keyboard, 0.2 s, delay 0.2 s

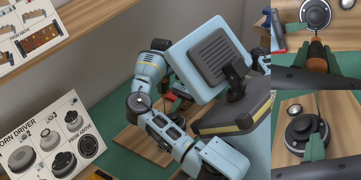R 74 1293 1552, -54 53 -65, -77 -1 64, 0. L 33 1152 1532, 0 100 0, -82 0 -57, 29. Base. Camera 1360, -4 60 80, 100 7 0

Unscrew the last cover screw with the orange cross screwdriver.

L> f4 s1 q13 x29
